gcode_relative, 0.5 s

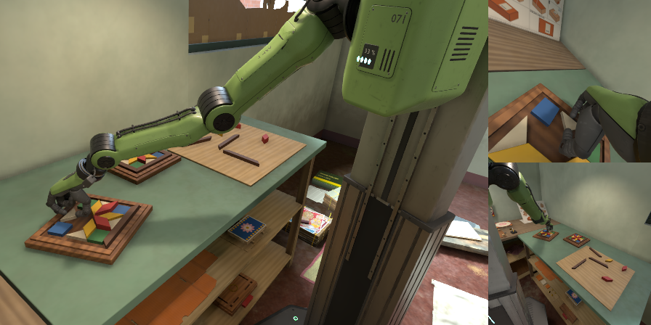R 616 -430 24, 1 0 -100, 80 -61 0, 13, tips 18 26 107, 18 65 108, 6 44 69, -10 41 61. Base. Camera 640 345 572, -52 -72 -47, -83 55 9

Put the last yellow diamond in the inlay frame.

G91 G1 X0.0 Y0.0 Z0.0 A0.0 B0.0 C0.0 S17.1
M100 (thumb) -0.4 0.0 -1.0
M100 (index) -1.1 3.1 0.1
M100 (middle) 0.0 0.6 4.4
M100 (ring) 0.0 -1.0 4.2
